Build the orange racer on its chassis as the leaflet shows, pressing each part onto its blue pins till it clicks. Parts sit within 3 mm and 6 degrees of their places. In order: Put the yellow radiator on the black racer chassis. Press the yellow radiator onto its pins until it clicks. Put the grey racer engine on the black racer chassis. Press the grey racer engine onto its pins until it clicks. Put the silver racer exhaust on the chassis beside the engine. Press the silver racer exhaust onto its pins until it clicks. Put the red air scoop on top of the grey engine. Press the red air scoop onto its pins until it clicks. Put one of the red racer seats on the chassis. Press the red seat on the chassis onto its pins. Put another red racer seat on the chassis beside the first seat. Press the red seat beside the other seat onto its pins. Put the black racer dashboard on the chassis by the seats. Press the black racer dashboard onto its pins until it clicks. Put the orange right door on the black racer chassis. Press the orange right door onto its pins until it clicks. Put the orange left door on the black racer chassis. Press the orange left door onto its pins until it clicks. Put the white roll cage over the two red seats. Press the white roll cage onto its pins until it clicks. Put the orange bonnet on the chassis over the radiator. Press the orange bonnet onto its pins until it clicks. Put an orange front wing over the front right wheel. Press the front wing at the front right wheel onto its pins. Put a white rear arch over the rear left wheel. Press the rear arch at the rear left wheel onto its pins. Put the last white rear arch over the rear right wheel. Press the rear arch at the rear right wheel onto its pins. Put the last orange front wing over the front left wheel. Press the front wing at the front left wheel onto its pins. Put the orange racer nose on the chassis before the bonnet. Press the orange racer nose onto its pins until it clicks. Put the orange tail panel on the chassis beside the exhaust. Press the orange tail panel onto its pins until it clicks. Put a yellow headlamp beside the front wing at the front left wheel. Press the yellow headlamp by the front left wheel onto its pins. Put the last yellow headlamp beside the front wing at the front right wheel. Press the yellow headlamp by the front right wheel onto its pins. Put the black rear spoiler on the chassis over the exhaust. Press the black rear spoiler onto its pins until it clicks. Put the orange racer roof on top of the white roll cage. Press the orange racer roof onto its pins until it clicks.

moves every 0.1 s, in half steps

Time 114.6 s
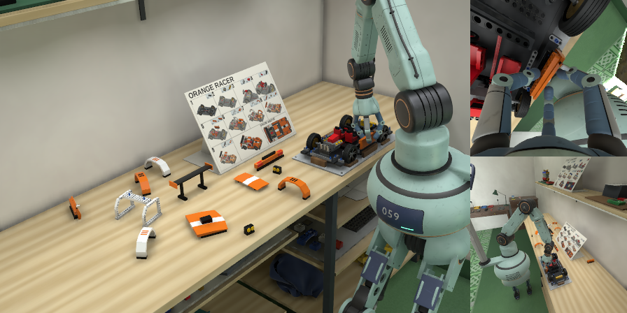C527 R610713700514598489572482433032t500476646i520512647m479512646e601575662

R500480500
R500464500
R500472500498500499500
R498490501t500504500i496497500m504498500
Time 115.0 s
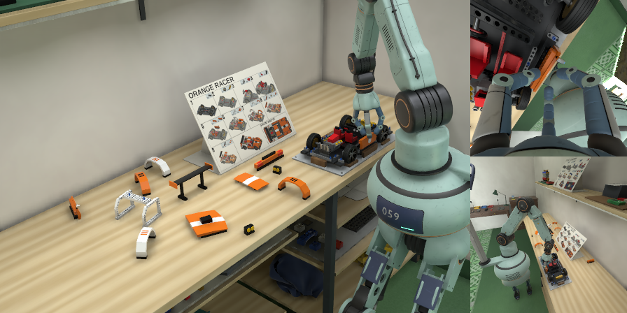C527 R610707700514598488572482433032t500476646i520512647m479512646e602573659

R497500503497500497500
Rt500504500i496498500m504498500
R498500501498502499500t500504500i495498500m504497500
R498498501498502499500t500504500i495498500m504497500
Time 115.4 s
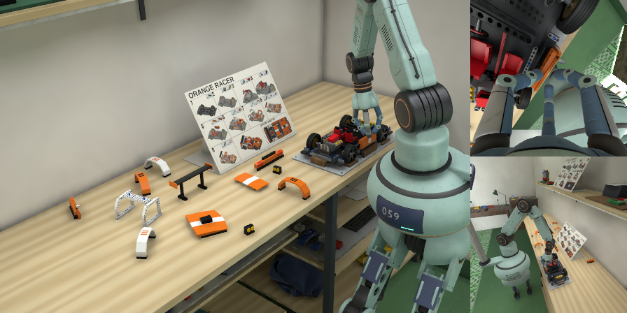C527 R609707700515598487572480433022t500481646i516509647m484510646e602573660

R499498502497500497500t500504500i495497500m504497500
R499500504t500504500i495497500m504498500
R497500503498500499500t500504500i495497500m504498500
R498498501498502499500t500504501i495497500m504498500
